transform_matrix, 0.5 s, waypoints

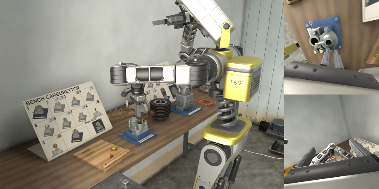R 294 82 1421, 27 96 -7, 95 -27 -15, 110. L 426 122 934, 0 0 -100, 87 -49 0, 13. Base. Camera -371 1106 1482, 58 -75 -33, -79 -61 -2
right matrix: 0.166 0.950 0.265 0.294 0.028 -0.274 0.961 0.082 0.986 -0.152 -0.073 1.421; gripper: 0.110
left matrix: 0.492 0.871 -0.001 0.426 0.871 -0.492 0.000 0.122 -0.001 -0.001 -1.000 0.934; gripper: 0.013
base: 0.000 0.000 0.000

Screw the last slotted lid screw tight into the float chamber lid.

right matrix: 0.166 0.950 0.265 0.294 0.028 -0.274 0.961 0.082 0.986 -0.152 -0.072 1.421
left matrix: -0.068 0.998 -0.001 0.426 0.998 0.068 -0.001 0.122 -0.001 -0.001 -1.000 0.931
